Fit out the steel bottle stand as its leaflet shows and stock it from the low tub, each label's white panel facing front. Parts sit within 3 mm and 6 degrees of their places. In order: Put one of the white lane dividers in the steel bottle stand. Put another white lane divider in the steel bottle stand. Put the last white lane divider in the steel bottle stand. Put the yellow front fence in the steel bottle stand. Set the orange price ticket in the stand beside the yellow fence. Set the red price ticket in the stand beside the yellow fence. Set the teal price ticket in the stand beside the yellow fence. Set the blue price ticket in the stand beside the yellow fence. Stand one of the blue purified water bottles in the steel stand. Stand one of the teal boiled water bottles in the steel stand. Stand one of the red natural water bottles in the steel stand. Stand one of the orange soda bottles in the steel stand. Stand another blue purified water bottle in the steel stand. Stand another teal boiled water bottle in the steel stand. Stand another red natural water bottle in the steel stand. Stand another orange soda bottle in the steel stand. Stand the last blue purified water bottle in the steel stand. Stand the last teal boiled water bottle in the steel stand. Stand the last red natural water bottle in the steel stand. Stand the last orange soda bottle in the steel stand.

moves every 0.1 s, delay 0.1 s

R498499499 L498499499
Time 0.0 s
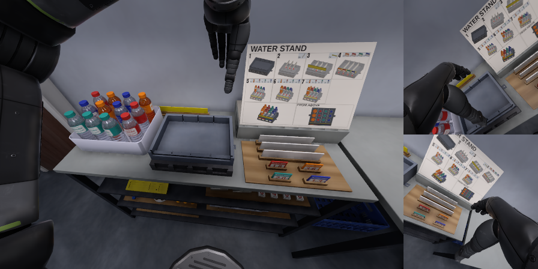C546 R594535286500600500524500597096t515488623i521606624m504606625r487607622l472604602e615506190 L516535329500600500477500403096t515512623i521394624m504394625r487393622l472396602e434510306 E513536

hold
Li501500500r500511501l500502501
Li502500500m501500500r500542494l502524507
Li502500500m502500500r502564467l506554496
L499499500r503552448l507562468
Lr502523455l504538454
Lr501503476l502512463
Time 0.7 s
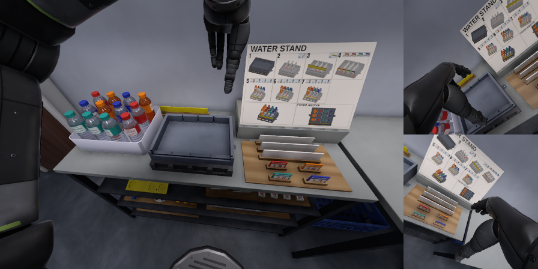C546 R594535286500600500524500597096t515488623i521606624m504606625r487607622l472604602e615507190 L516535329500600500477500403096t515512623i523394624m506394625r490460575l478462577e434510306 E513536

Ll500499483
Lr500500497
Lr500500498
Ri501500500r500489501l500498501
Ri502500500m501500500r500458494l502476507
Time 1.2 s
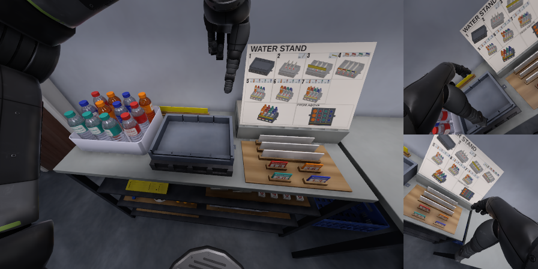C546 R594535286500600500523500597096t515488623i521606624m504606625r487604622l472604603e615507190 L516535329500600500477500403096t515512623i523394624m506394625r490460567l478461560e434510306 E513536

Rm502500500r502436467l506446496
Rm502500500r503448447l507438468
Ri501500500r502476456l504462454
Rl502488462
Rl500500484
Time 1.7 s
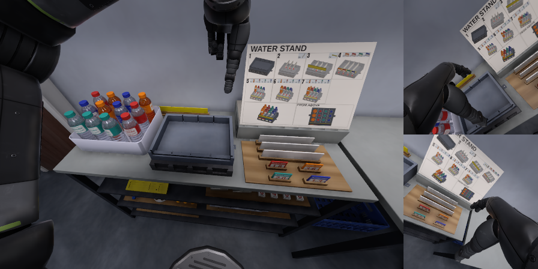C546 R594535286500600500524500597096t515488623i524605624m506606625r490540571l478539565e615507190 L516535329500600500477500403096t515512623i523394624m506394625r490460566l478461560e434510306 E513536

Rr500501495l501500494
R499495499r500500498l500500498 L499496498e503501502
R499488498r500500498e501492498 L498488497e504503505
R498480497501500499500r500500498e500483497 L498479497501500500500e506500506
R498473497r500500498e499476497 L498473497e508496505
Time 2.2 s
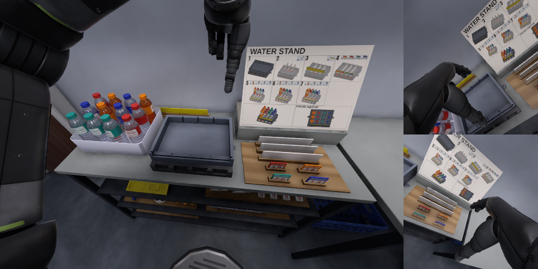C545 R594535287500600500524500597096t515488623i524605624m506606625r490540567l478539560e616507192 L516534330500600500477500403096t515512623i523394624m506394625r490460566l478461560e436514309 E513536

R498470498e498473498 L498471498e509492503
R498473499e498473499 L498474499e507491501
R499478500e499474498 L499478500e505489500
R499478501e499474498 L500479501e505489500
R499477501e499474499 L499478501e505488499
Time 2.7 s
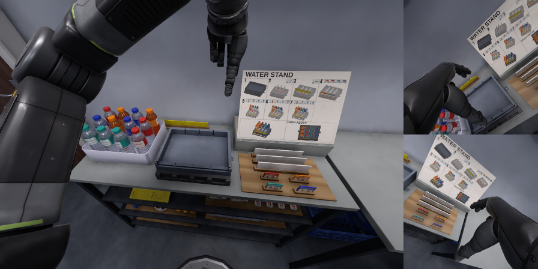C541 R596536294500600501524499597096t515488623i524605624m506606625r490540566l478539560e616507198 L518535337500600501476501403096t515512623i523394624m506394625r490460566l478461560e442522317 E513536

R498478501e499475499 L499480501e506490500
R499479501e499475499 L499480501e507492501
R499484501e501477500 L499484501e507496502
R500491502499500501500e502484501 L499491501499500500500e507503503
L499498501e505506503
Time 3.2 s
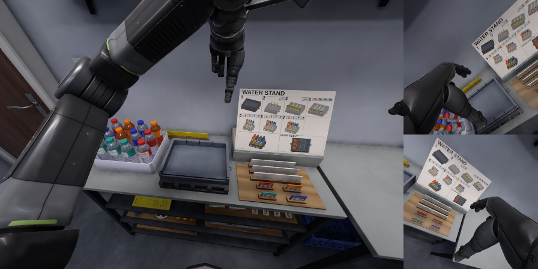C539 R598540300500600500524500597096t515488623i524605624m506606625r490540566l478539560e618507204 L520539343500600500476500403096t515512623i523394624m506394625r490460566l478461560e447532324 E513536

Le504506502
hold
R498497499
hold
hold
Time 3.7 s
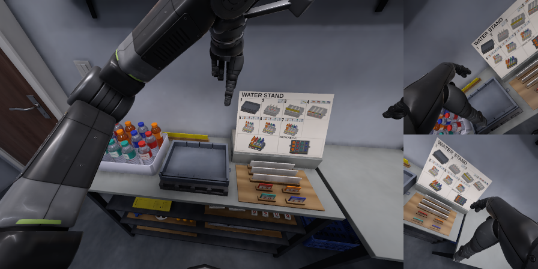C539 R598540301499600500524501597096t515488623i524605624m506606625r490540566l478539560e618507204 L520539344500600500476500403096t515512623i523394624m506394625r490460566l478461560e448533324 E513536

R501499499
R507500498501502500500
R514501496502503501500
R521503494503504501500e508515488
R528506493504506502500e509519485
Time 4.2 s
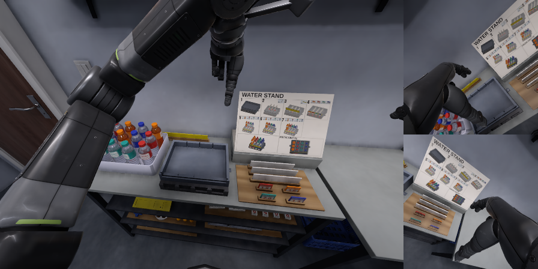C539 R605541299498600503528498596096t515488623i524605624m506606625r490540566l478539560e620511201 L520539344500600500476500403096t515512623i523394624m506394625r490460566l478461560e448533324 E513536

R532509492504507503500e511524484
R535514492504507503500e514530485
R536520493504506503500e515535486
R534525495504505504500e516539489
R530531498504504505500
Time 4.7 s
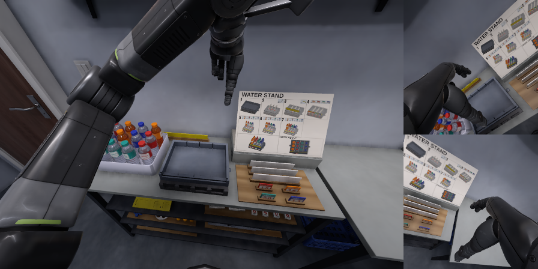C539 R621550296493599510538493592096t515488623i524605624m506606625r490540566l478539560e627527194 L520539344500600500476500403096t515512623i523394624m506394625r490460566l478461560e448533324 E513536

R524535504503502505500e516546500
R516540510502500504500e515546508
R507540517501498503500e514545515
R497539523501496501500e513543521
R488537528501494500500e511538527
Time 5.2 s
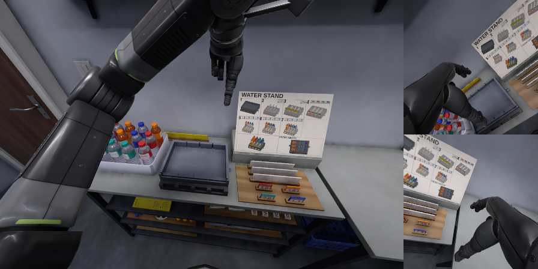C539 R627571304485598514536492593096t515488623i524605624m506606625r490540566l478539560e634550199 L520539344500600500476500403096t515512623i523394624m506394625r490460566l478461560e447533324 E513536

R480533531501492499500e509534532
R474529533500490497500e506528536 Le501499499
R470523534501489495500e504520537
R467516534501489494500e502514538
R466514531501489493500e500510537
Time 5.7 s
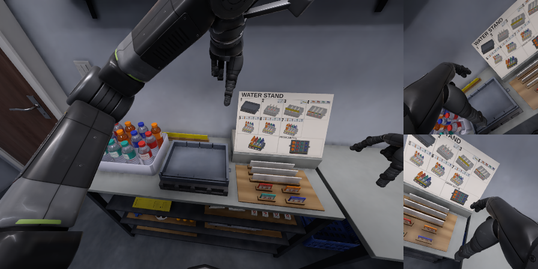C539 R614584320489599512519490598096t515488623i524605624m506606625r490540566l478539560e637563217 L520539344500600500476500403096t515512623i523394624m506394625r490460566l478461560e447533324 E513536

R467509527502490493500e498505535
R470506523502491493500e498502529
R474503518502492493500e497500526
R479501514501494494500e498498519
R484500509501495495500e498498514 L499499499
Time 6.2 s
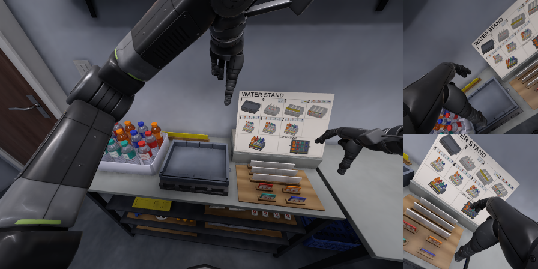C539 R602587331499599513503487599096t515488623i524605624m506606625r490540566l478539560e636564232 L520539343500600500476500403096t515512623i523394624m506394625r490460566l478461560e447533324 E513536

R490499505e499498507
R495499502
hold
hold
hold
hold
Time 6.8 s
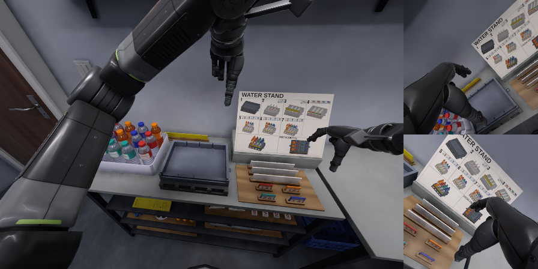C539 R600587332500599514502486599096t515488623i524605624m506606625r490540566l478539560e636564234 L520539344500600500476500403096t515512623i523394624m506394625r490460566l478461560e448533324 E513536

hold
R498498499
R497498498
hold
hold
R499498499
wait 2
B502507496
B507520489
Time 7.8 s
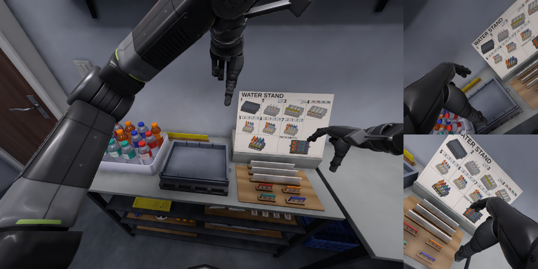C539 R600587332500599514502486599096t515488623i524605624m506606625r490540566l478539560e635564234 L520539344500600500476500403096t515512623i523394624m506394625r490460566l478461560e447533324 E513536

B512535480
B516546475
B518551472
B517548474
B513537479
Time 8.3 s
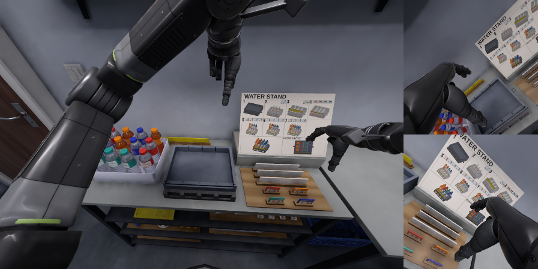C539 R599587332500599514501486599096t515488623i524605624m506606625r490540566l478539560e637564234 L519539344500600499476500403096t515512623i523394624m506394625r490460566l478461560e448533323 E513536

B508521488
hold
hold
hold
hold
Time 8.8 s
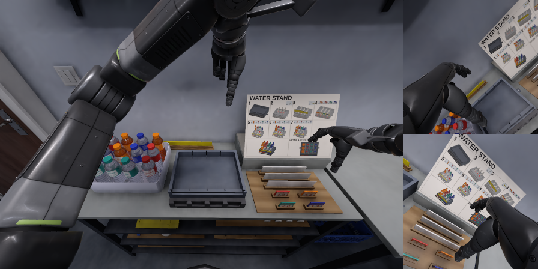C539 R600587331500599514502486599096t515488623i524605624m506606625r490540566l478539560e635564234 L521539343499600500476500403096t515512623i523394624m506394625r490460566l478461560e447533324 E513536

hold
hold
hold
hold
hold
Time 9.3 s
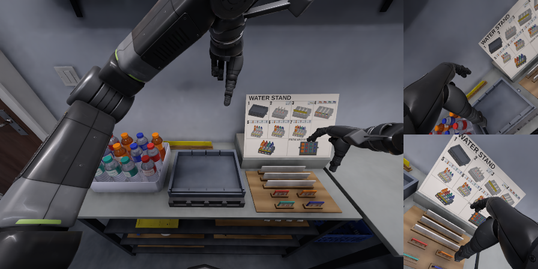C539 R600587332500599514502486599096t515488623i524605624m506606625r490540566l478539560e636564234 L520539344500600500476500403096t515512623i523394624m506394625r490460566l478461560e448533324 E513536

hold
E501502
E508514
E518530
E523540
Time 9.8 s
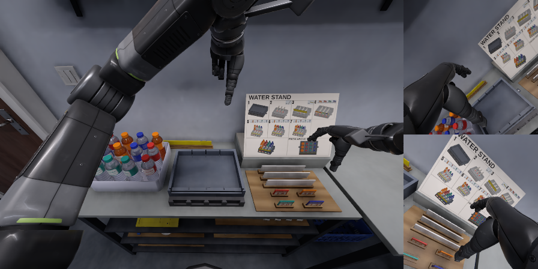C541 R602586329500599514504486599096t515488623i524605624m506606625r490540566l478539560e636563231 L523539343500600500474500403096t515512623i523394624m506394625r490460566l478461560e450532325 E515538

E519532
hold
hold
hold
hold
